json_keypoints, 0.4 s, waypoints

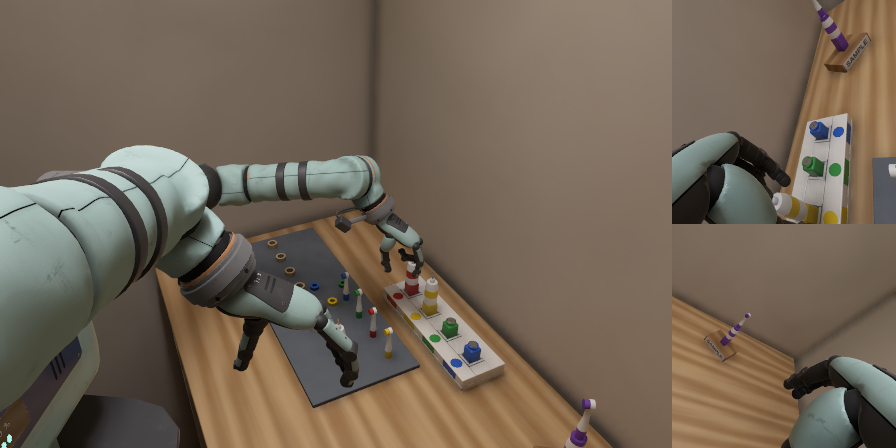R 341 33 1205, 0 0 -100, 100 0 0, 81, tips 13 -10 103, 18 89 104, 3 90 105. L 453 506 960, 0 0 -100, -98 20 0, 24, tips 13 -14 105, 13 -65 105, 6 -37 62. Base. Camera 423 -310 1586, -10 84 -54, 99 10 -2
{"right": {"points": [341.8, 33.9, 1324.9, 291.0, 33.4, 1205.1, 391.6, 33.5, 1204.7], "thumb": [12.6, -10.3, 103.3], "index": [17.8, 89.0, 104.3], "middle": [3.4, 89.6, 105.3]}, "left": {"points": [453.3, 505.8, 1080.5, 431.3, 510.4, 960.5, 474.4, 501.4, 960.4], "thumb": [12.7, -14.0, 104.7], "index": [12.7, -64.7, 105.4], "middle": [5.5, -36.6, 62.1]}, "base": [0.0, 0.0, 0.000]}

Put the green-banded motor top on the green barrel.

{"right": {"points": [342.0, 33.7, 1324.9, 291.4, 33.2, 1205.0, 392.0, 33.3, 1204.7]}, "left": {"points": [376.2, 464.8, 1065.2, 354.9, 458.5, 945.3, 397.5, 470.7, 945.2], "thumb": [12.8, -13.7, 104.7], "index": [12.7, -64.8, 105.4], "middle": [5.5, -36.6, 62.3]}}
